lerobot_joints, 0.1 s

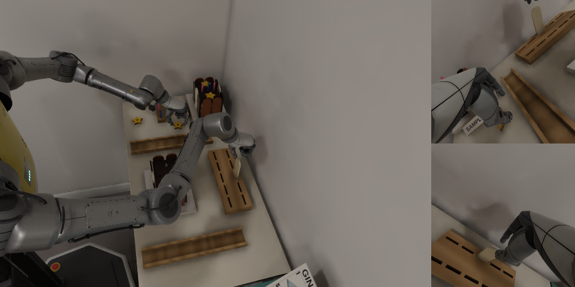R joints 54 6 -43 60 9 -75 62, 797 -20 176, 0 0 -100, 98 -20 0, 9, tips 16 33 134, 16 69 136, 7 47 80, -11 43 71. L joints 31 53 -52 94 39 -42 31, 669 316 82, 1 -1 -100, -94 34 -1, 25, tips 14 -22 134, 17 -79 135, 7 -47 80, -11 -43 71. Torso joints 928. Base. Camera 314 -623 1105, 34 56 -75, 90 -44 8
{"right_j1.pos": 54.1, "right_j2.pos": 6.0, "right_j3.pos": -42.9, "right_j4.pos": 59.8, "right_j5.pos": 8.9, "right_j6.pos": -75.4, "right_j7.pos": 61.9, "right_grip.pos": 9, "right_thumb_x.pos": 15.6, "right_thumb_y.pos": 32.8, "right_thumb_z.pos": 134.1, "right_index_x.pos": 16.3, "right_index_y.pos": 68.9, "right_index_z.pos": 135.5, "right_middle_x.pos": 6.6, "right_middle_y.pos": 47.3, "right_middle_z.pos": 80.3, "right_ring_x.pos": -10.9, "right_ring_y.pos": 43.4, "right_ring_z.pos": 70.9, "left_j1.pos": 30.6, "left_j2.pos": 52.6, "left_j3.pos": -51.7, "left_j4.pos": 93.6, "left_j5.pos": 39.4, "left_j6.pos": -42.3, "left_j7.pos": 31.2, "left_grip.pos": 24, "left_thumb_x.pos": 13.9, "left_thumb_y.pos": -21.8, "left_thumb_z.pos": 133.8, "left_index_x.pos": 16.5, "left_index_y.pos": -79.5, "left_index_z.pos": 135.3, "left_middle_x.pos": 6.8, "left_middle_y.pos": -46.8, "left_middle_z.pos": 79.7, "left_ring_x.pos": -10.6, "left_ring_y.pos": -43.2, "left_ring_z.pos": 71.1, "t1.pos": 928.1, "forward.pos": 0.0, "left.pos": 0.0, "turn_left.pos": 0.0}

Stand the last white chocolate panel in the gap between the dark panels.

{"right_j1.pos": 54.0, "right_j2.pos": 6.1, "right_j3.pos": -42.9, "right_j4.pos": 59.9, "right_j5.pos": 9.0, "right_j6.pos": -75.4, "right_j7.pos": 61.9, "right_grip.pos": 8, "right_thumb_x.pos": 15.8, "right_thumb_y.pos": 32.9, "right_thumb_z.pos": 134.1, "right_index_x.pos": 16.0, "right_index_y.pos": 68.9, "right_index_z.pos": 135.5, "right_middle_x.pos": 6.5, "right_middle_y.pos": 47.3, "right_middle_z.pos": 80.3, "right_ring_x.pos": -11.0, "right_ring_y.pos": 43.2, "right_ring_z.pos": 71.0, "left_j1.pos": 32.5, "left_j2.pos": 53.0, "left_j3.pos": -54.2, "left_j4.pos": 85.5, "left_j5.pos": 47.3, "left_j6.pos": -36.1, "left_j7.pos": 22.2, "left_grip.pos": 24, "left_thumb_x.pos": 14.6, "left_thumb_y.pos": -22.4, "left_thumb_z.pos": 133.8, "left_index_x.pos": 16.5, "left_index_y.pos": -79.5, "left_index_z.pos": 135.3, "left_middle_x.pos": 6.8, "left_middle_y.pos": -46.8, "left_middle_z.pos": 78.9, "left_ring_x.pos": -10.6, "left_ring_y.pos": -43.2, "left_ring_z.pos": 71.2, "t1.pos": 928.2, "forward.pos": -0.1, "left.pos": -0.1, "turn_left.pos": 0.0}
